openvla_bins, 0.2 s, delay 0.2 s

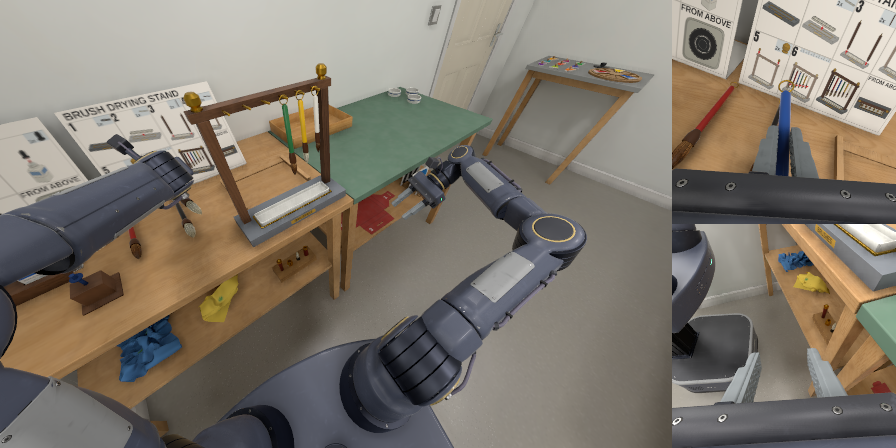R 207 -47 716, -74 62 26, -40 -72 57, 50. L -441 -106 574, -61 -10 79, 61 -69 39, 12. Base. Camera 1381, 0 -66 -75

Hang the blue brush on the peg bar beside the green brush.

128 128 128 128 128 128 115 152 129 99 147 109 136 0 128 128 128
